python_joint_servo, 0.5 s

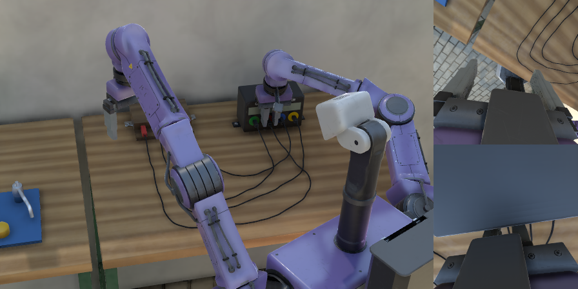R joints 119 38 69 69 -41 -110 87, 629 -287 50, 16 -8 -98, -41 -91 0, 22. L joints 147 3 15 33 53 -154 72, 542 224 284, 0 0 -100, 0 -100 0, 94. Torso joints 483. Base. Camera -641 915 1227, 63 -50 -59, -61 -79 3
right.servo_j([2.075, 0.660, 1.211, 1.199, -0.718, -1.913, 1.517])
right.gripper.move(0.022)
left.servo_j([2.562, 0.046, 0.269, 0.570, 0.932, -2.685, 1.250])
left.gripper.move(0.094)
torso.move(0.483)
base.move(0.000, 0.000, 0.000)

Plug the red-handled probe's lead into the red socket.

right.servo_j([2.156, 0.675, 1.226, 1.257, -0.632, -2.018, 1.612])
left.servo_j([2.566, 0.048, 0.269, 0.576, 0.926, -2.678, 1.244])
